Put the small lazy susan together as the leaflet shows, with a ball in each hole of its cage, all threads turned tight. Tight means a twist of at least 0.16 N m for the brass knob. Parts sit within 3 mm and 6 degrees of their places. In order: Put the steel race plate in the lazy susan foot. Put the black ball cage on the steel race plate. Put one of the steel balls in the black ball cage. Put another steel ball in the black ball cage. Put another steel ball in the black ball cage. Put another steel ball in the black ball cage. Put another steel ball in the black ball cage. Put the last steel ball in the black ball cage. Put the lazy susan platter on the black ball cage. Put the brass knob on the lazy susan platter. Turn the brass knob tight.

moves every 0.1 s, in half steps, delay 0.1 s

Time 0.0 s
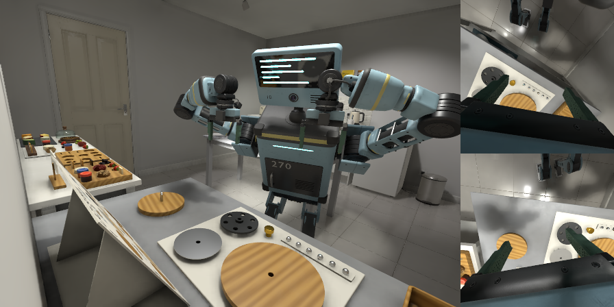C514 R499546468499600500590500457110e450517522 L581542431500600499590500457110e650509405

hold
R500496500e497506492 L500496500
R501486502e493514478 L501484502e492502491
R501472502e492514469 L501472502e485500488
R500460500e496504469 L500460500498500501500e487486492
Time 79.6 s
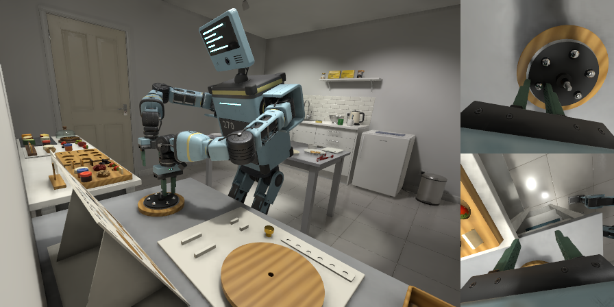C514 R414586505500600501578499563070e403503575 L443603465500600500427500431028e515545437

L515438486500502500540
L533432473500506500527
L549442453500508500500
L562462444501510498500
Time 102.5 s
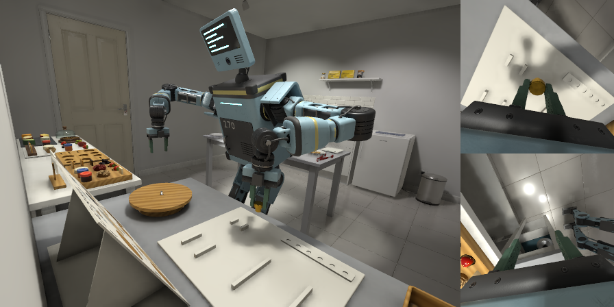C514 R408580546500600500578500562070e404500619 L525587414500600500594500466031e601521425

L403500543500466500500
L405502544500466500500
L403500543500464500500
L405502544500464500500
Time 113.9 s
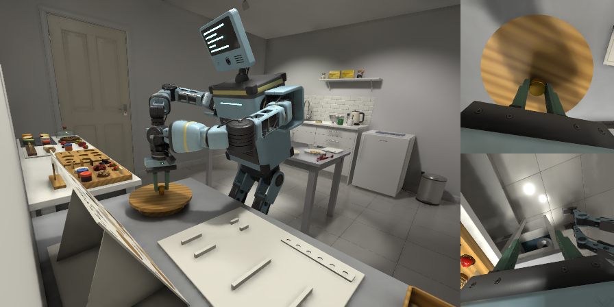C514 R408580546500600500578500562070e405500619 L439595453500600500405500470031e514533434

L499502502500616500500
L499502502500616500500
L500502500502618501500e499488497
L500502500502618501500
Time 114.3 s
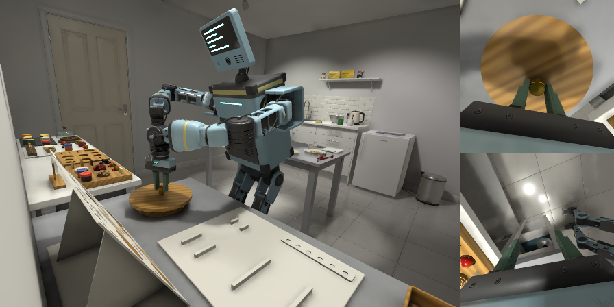C514 R408581546500600500578500562070e405500619 L439595453500600499416500554031e514531434

L500502500500616500500
L500502500500608500500
L500502500500568500500
L500502500500524500510
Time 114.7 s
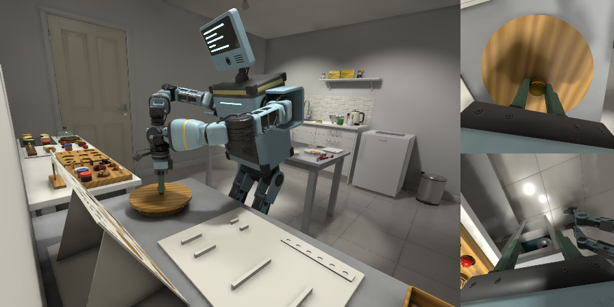C514 R408581546500600500578500562070e405500619 L439595453500600500481500598031e513530434

L500502500500504500508
hold
hold
L500500500500492500500
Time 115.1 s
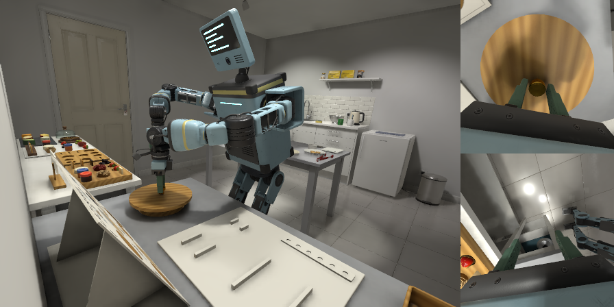C514 R408581546500600500578500562070e405500619 L439595453500600500486500599039e513530434

L500500500500450500500e501498498
L500500500500408500500
L500498500500388500500
L500500500500384500500e502506501
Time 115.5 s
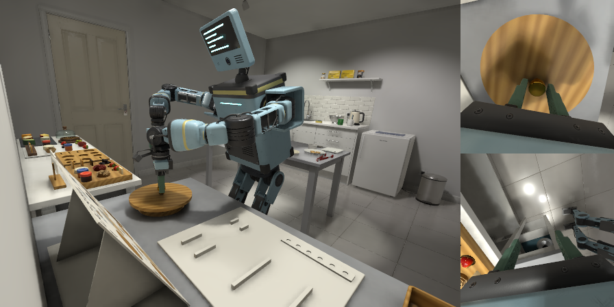C514 R408581546500600500578500562070e405501619 L439595453500600500443500582039e514531434

L500500500500384500500
L500500500500384500500
L500500500500384500500
L500500500500384500500e502506501
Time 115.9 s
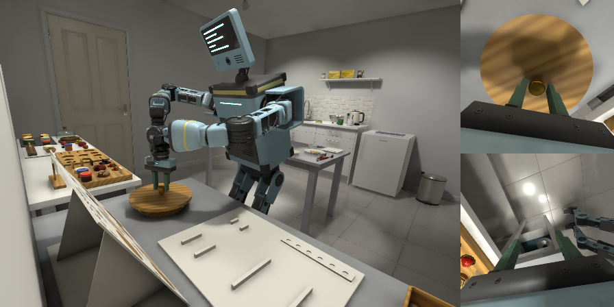C514 R408581546500600500578500562070e405501619 L439595453500600500400500509039e514533434

L500500500500384500500
L500500500500384500500
L500502500501384498500e501510503
L500500500500384500500
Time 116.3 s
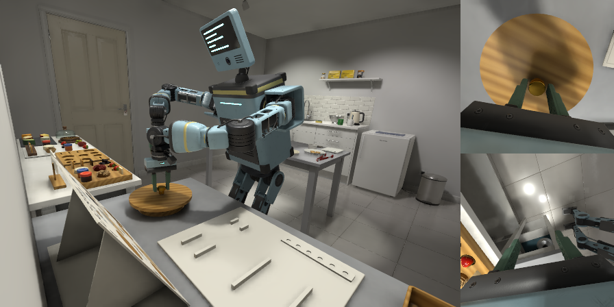C514 R408581546500600500578500562070e405501619 L439595453500600500429500430039e514535435

L500500500500382500500
L500500500500384500500e501510503
L500500500500384500500
L500500500500384500500
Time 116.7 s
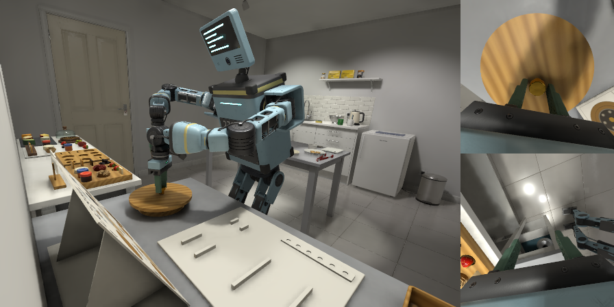C514 R408581546500600500578500562070e405501619 L439595453500600500508500400039e515537435

L500502500500384500500
L500500500500384500500e500510504
L500498500500384500500
L500500500500384500500
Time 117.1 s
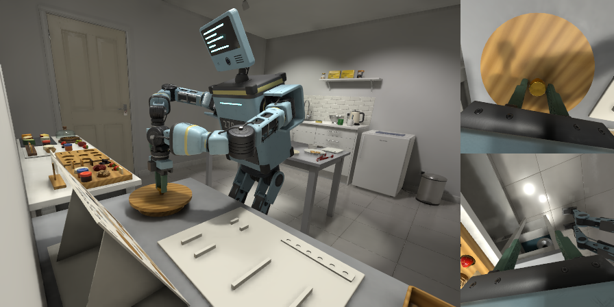C514 R408580546500600500578500562070e405500619 L439595453500600500582500442039e515540436

L500502500500384500500
L500500500500384500500e501514505
L500500500500384500500
L500500500500392500500
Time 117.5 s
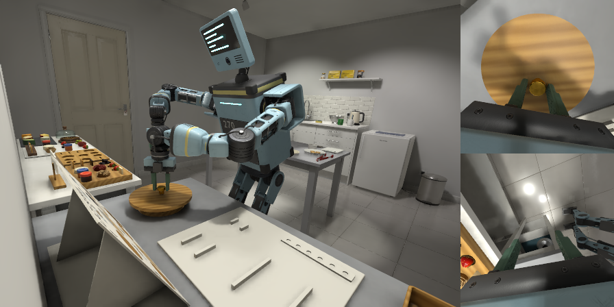C514 R408581546500600500578500562070e405501619 L439595453500600500597500525039e515544438

L500500500500432500500
L500500500499474502500
hold
hold
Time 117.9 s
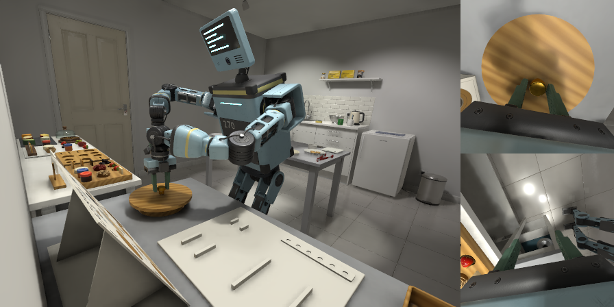C514 R408581546500600500578500562070e405501619 L439595453500600500578501563039e515546439

L500500500500502500487
hold
hold
hold
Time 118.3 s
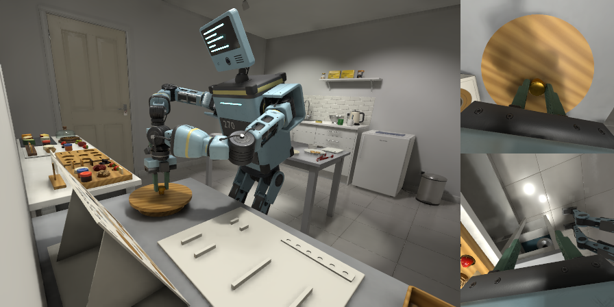C514 R408581546500600500578500562070e405501619 L439595453500600500578501562031e515546439

L498500499500508500500
L498500499500548500493e499486495
L498500499500592500504
L498502499500612500500
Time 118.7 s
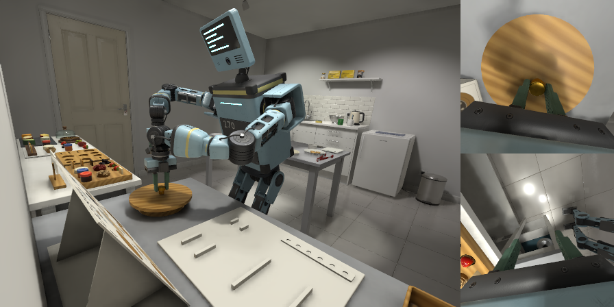C514 R408580546500600500578500562070e405500619 L439595453500600500591500541031e515544438

L498502499500616500500
L498502499500616500500e498478492
L498502499500616500500
L498502499500618500500
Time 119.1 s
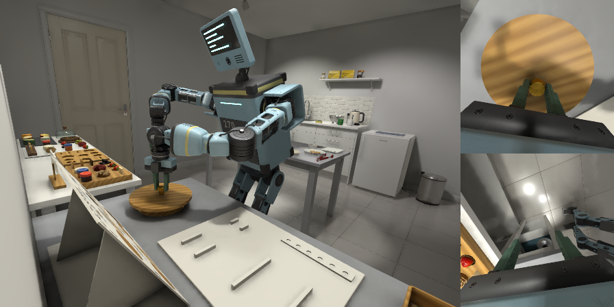C514 R408580546500600500578500562070e405500619 L439595453500600500591500458031e515540436

L498502499500618500500
L498502499500618500500
L498502499499618502500e497482494
L498502499499616502500
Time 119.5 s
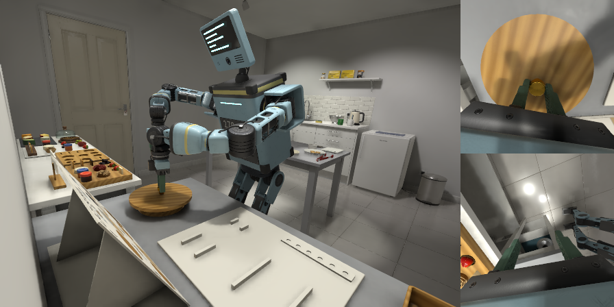C514 R408581546500600500578500562070e405500619 L439595453500600500525500403031e515537435

L498502499500616500500
L498502499500616500500
L497502501499616502500e498486496
L499502502499618502500
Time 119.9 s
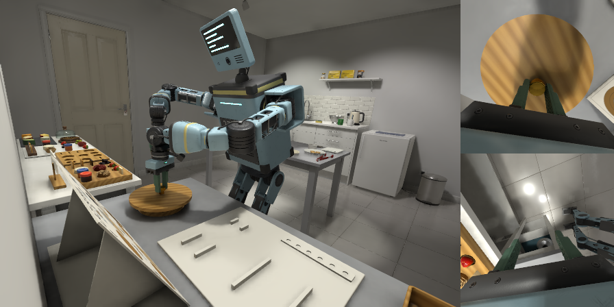C514 R408581546500600500578500562070e404501619 L439595453500600500442500418031e514534435

L499502502500618500500
L499502502500616500500
L499502502500616500500e499488497
L500502500500616500500
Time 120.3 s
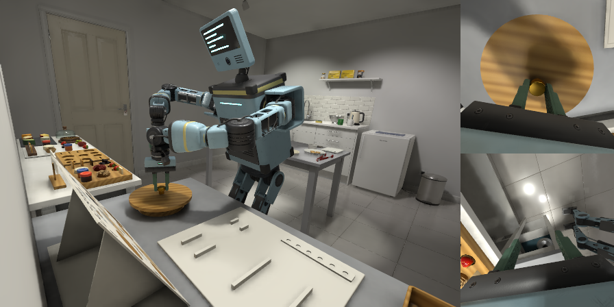C514 R408581546500600500578500562070e404501619 L439595453500600500400500492031e514532434

L500502500502616501500
L500502500502616501500
L500502500500618500500e498488499
L500502500500618500500
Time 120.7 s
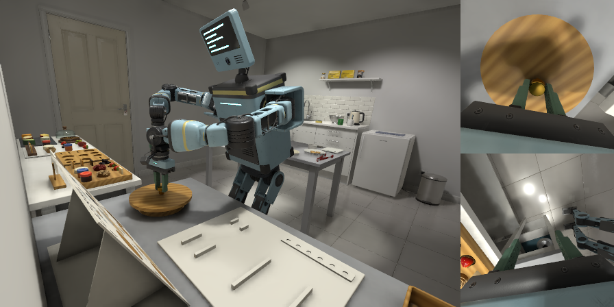C514 R408581546500600500578500562070e404501619 L439595453500600500430500571031e513530434

L500502500502608501500
L500502500500568500500
L500502500500526500510
L500502500500504500508
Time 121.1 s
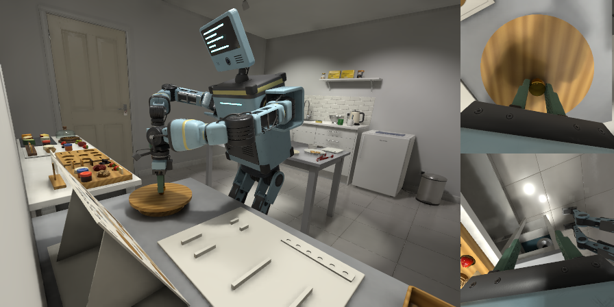C514 R408581546500600500578500562070e405501619 L439595453500600499486501599032e513530434

hold
hold
L500500500500492500500
L500500500500452500500
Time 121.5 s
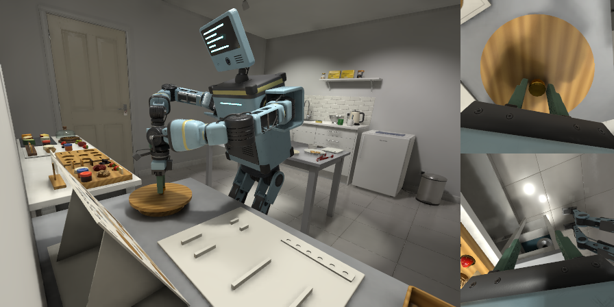C514 R408581546500600500578500562070e405501619 L439595453500600499485501599039e513530434

L500500500500408500500e503502499
L500500500500388500500
L500500500500384500500
L500500500500384500500e502506501
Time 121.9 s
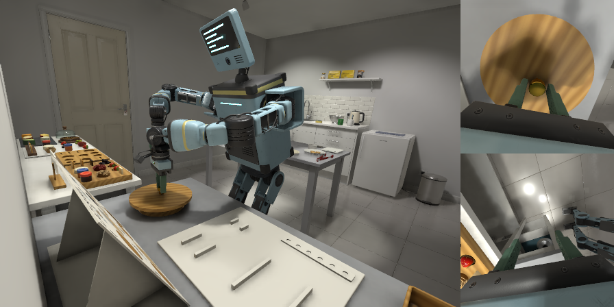C514 R408581546500600500578500562070e405501619 L439595453500600500427500568039e514531434

L500500500500384500500
L500500500500384500500
L500502500500384500500
L500500500500384500500e502506501
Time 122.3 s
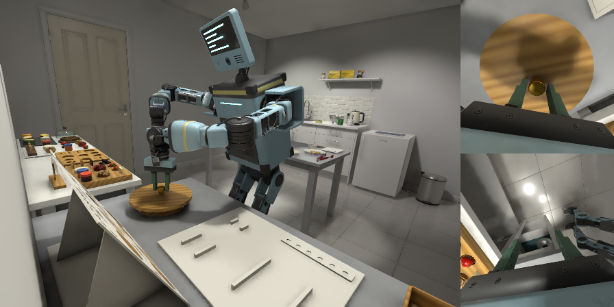C514 R408581546500600500578500562070e405501619 L439595453500600500401500488039e514534434

L500500500500384500500
L500500500500384500500
L500500500501384498500
L500498500500384500500e499506502
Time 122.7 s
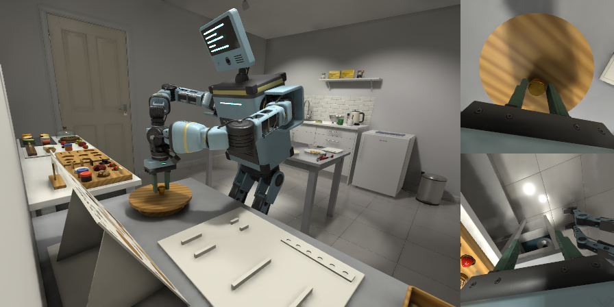C514 R408581546500600500578500562070e405501619 L439595453500600500446500416039e514536435

L500500500500384500500
L500500500500384500500
L500502500500384500500
L500500500500384500500e501510503
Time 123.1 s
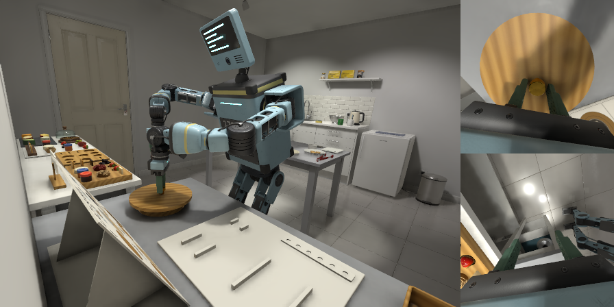C514 R408581546500600500578500562070e405501619 L439595453500600500529500404039e515539436

L500500500500384500500
L500498500500384500500
L500500500500384500500
L500502500500384500500e501512505
